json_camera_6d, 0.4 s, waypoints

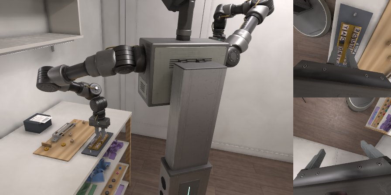R 471 -295 1381, -4 92 39, -95 8 -29, 110. L -274 228 1177, -4 92 39, -97 -13 20, 24. Base. Camera 742, 4 -92 -39
{"right": {"position": [0.471, -0.295, 1.381], "rotation": [0.295, 0.387, -0.874, -0.955, 0.079, -0.287], "gripper": 0.110}, "left": {"position": [-0.274, 0.228, 1.177], "rotation": [-0.239, 0.374, -0.896, -0.970, -0.134, 0.203], "gripper": 0.024}, "base": [0.000, 0.000, 0.000]}

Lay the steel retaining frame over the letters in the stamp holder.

{"right": {"position": [0.471, -0.295, 1.381], "rotation": [0.295, 0.387, -0.874, -0.955, 0.078, -0.287], "gripper": 0.110}, "left": {"position": [-0.372, 0.198, 1.198], "rotation": [-0.229, 0.354, -0.907, -0.972, -0.133, 0.194], "gripper": 0.064}, "base": [0.000, 0.000, 0.000]}
